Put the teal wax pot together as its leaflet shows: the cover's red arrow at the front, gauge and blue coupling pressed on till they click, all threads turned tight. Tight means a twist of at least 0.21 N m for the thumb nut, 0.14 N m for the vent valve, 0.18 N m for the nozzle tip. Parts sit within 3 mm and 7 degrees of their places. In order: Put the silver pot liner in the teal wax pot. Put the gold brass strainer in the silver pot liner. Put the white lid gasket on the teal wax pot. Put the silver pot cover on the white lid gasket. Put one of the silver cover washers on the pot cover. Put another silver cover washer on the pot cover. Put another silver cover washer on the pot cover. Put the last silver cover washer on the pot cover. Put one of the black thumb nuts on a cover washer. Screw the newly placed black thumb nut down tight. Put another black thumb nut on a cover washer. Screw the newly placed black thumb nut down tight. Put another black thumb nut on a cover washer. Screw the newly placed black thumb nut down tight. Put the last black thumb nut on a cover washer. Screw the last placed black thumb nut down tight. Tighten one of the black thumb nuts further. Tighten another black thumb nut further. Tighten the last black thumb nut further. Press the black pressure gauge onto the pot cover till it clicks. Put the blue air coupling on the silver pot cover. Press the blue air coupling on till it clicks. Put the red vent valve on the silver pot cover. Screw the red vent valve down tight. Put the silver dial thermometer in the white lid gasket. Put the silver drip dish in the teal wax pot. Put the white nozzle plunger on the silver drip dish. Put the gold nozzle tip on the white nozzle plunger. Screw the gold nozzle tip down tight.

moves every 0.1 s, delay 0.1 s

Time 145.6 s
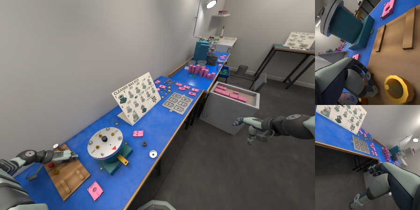C542 R599607316502600499492501600081t513490603i518589604m503590605r489590602e626564233 L368673309499599512409504460011t514478590i515445591m506464563r491466556e380581266

Lt500497500i500503500
Lt500499500i500501500m500500499r500500499
Lt500499499i500502499m500500497r500500497
hold
Lt501497499i501504499m500500497
Lm500500497r500500498
hold
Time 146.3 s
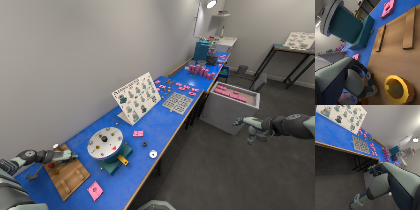C542 R599607316502600499492501600081t513490603i518589604m503590605r489590602e626564233 L368673309499599512409504460009t514477590i515447591m506464560r491466553e380581266

hold
L500500500m500500498r500499498
L499499501
L499499503
L499499503
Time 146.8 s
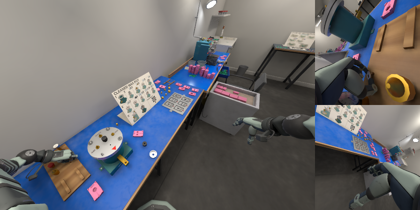C542 R599607316502600499492501600081t513490603i518589604m503590605r489590602e626564233 L368673310499599512409504460009t515476590i515447592m506463556r491465550e380582266

L500499503
L500499502
L500499501
hold
hold
hold
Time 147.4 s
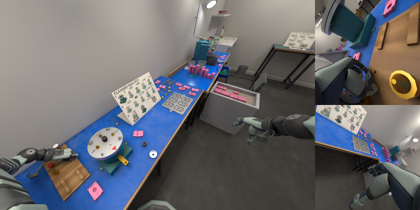C542 R599607316502600499492501600081t513490603i518589604m503590605r489590602e626564233 L367673311499599512409504460009t515476590i515447592m506464556r491465550e380583266

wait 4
Lt499499500i500502499
Lt500499500i500501500
Lt500501500i500499500
hold
L500500499t500502500i500499500
Li500498500
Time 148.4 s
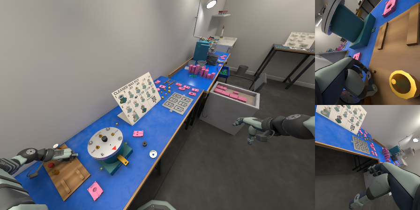C542 R599607316502600499492501600081t513490603i518589604m503590605r489590602e626564233 L367673311499599512409504460010t515477591i515445592m506464556r491465550e380583266

Lt499506501i499494500
Lt499507501i499492500m500500503r500501503
Lt499507500i499492499m500500505r500501504
Lt499506500i499497500r500501504
L501500498499500499500i500501500m500500504r500500503
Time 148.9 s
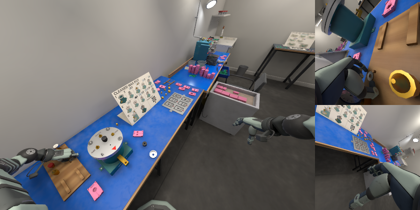C542 R599607316502600499492501600081t513490603i518589604m503590605r489590602e626564233 L367673311499599512409504460020t514483591i514438592m506464558r491466552e380583265

L501500497496500498500t499502500
L500500497496500498500i500502500
L500500498498499499500
L500499498t501497500
L501499499500500500500t501493499i501508497m500500499r500500499
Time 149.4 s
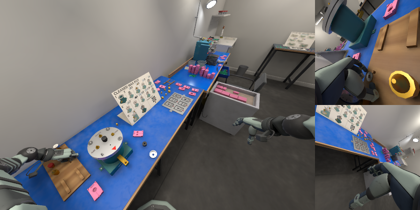C542 R599607316502600499492501600081t513490603i518589604m503590605r489590602e626564233 L367673310501600508409504459022t512486590i514439592m506464562r491466555e380584265

Lt502486497i503514494m500500497r500500497
L501500499t502485496i503514494
L501501499t500502501i499494502m500500501r500500501
L500501499
Lt499511503
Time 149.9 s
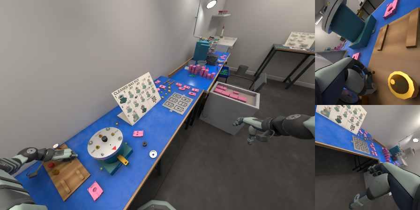C542 R599607316502600499492501600081t513490603i518589604m503590605r489590602e626564232 L368674310501600508409504459002t515472587i516451587m506464560r491466553e380584265

Li498492503
Lt500504501i498493503
Li499497501
Lt500499501i500503501
Lt500497501i500504501
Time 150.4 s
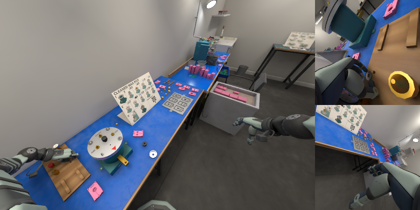C542 R598607317502600499492501600081t513490603i518589604m503590605r489590602e626564233 L367674310501600508409504459017t514481590i514439591m506464562r491466555e380584265

hold
Lt501496500i501505500
Li501505500
Li501505500
Lt500498500i500505500
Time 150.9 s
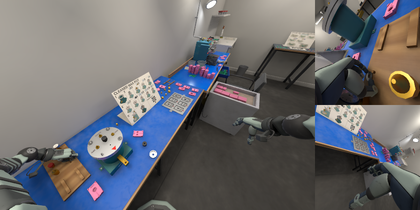C542 R599607316502600499492501600081t513490603i518589604m503590605r489590602e626564233 L367674311501600508409504459011t514478590i515445591m506464562r491466555e380584265

Lt500498501i500504501
Lt500501500i499500500
Lt500499499i500502499m500500499r500500499
Lt500498499m500500497r500500497
Li500503499
Lm500500497
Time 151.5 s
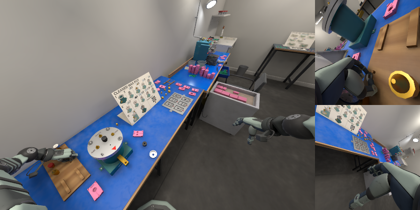C542 R599607316502600499492501600081t513490603i518589604m503590605r489590602e626564233 L367674310501600508409504459009t514477590i515447591m506464560r491466554e380584265

Lm500500497r500500498
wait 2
Lm500499498r500499498
hold
L501499498
L501497498
L501493499
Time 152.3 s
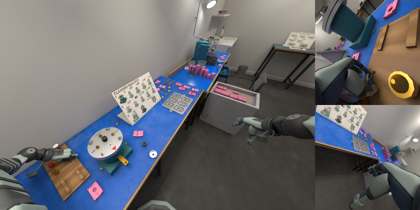C542 R599607316502600499492501600081t513490603i518589604m503590605r489590602e626564233 L367673310501600507409504459009t514477590i515447591m506463556r491465550e380584265

L501489500
L501486499
L502480499
L503470500
L505462500
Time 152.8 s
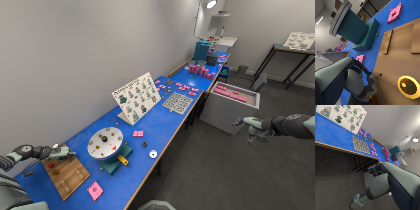C542 R599607316502600499492501600081t513490603i518589604m503590605r489590602e627564233 L368665310501600508409504459009t514477590i515447591m506463555r491465550e381578266

L508456500499500500500
L512454500498500500500
L515454501498499500500t500498499
L518454501497499500500
L519455501e517458498
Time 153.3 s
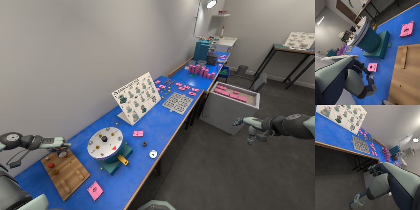C542 R599607316502600499492501600081t513490603i518589604m503590605r489590602e626564232 L373641311500600506410502457009t514476590i515447591m506463555r491465550e387557272

L518454502498499499500
L518454501497499499500
L518456501497499500500
L517458502498499500500
L514464502
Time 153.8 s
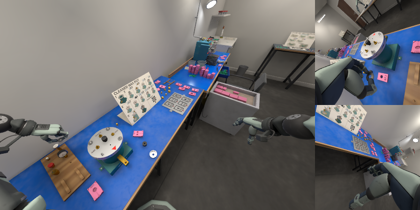C542 R599607316502600499492501600081t513490603i518589604m503590605r489590602e626564233 L383616312500600501411501455009t514476590i515447591m506463555r491465550e397535270

L510475501499500500500
L505486499
hold
L500499499
hold
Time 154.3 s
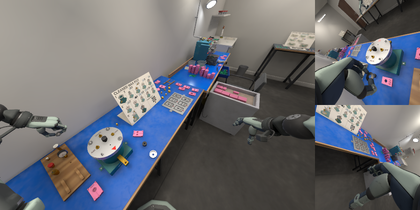C542 R599607316502600499492501600081t513490603i518589604m503590605r489590602e626564233 L386606313500600500411500455009t514476590i515447591m506463555r491465550e402528267

hold
B501498501
B504494506
B508487512
B512480518
